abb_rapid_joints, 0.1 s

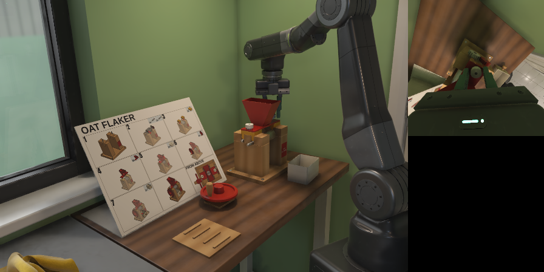R joints -2 27 73 0 80 -147, 560 -46 186, 0 0 -100, -51 -86 0, 33. Torso joints 358. Base. Camera -449 699 503, 86 -41 -30, -44 -90 -5
MoveAbsJ [-2.3,27.0,73.3,-0.1,79.6,-147.3], vmax, fine, tool0;
g_MoveTo 33.0;
Set_torso [357.7];
Set_base [0.0,0.0,0.0];

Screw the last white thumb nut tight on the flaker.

MoveAbsJ [-2.3,26.8,73.7,-0.1,79.0,-147.3], vmax, fine, tool0;
g_MoveTo 0.0;
Set_base [0.2,-0.1,0.0];
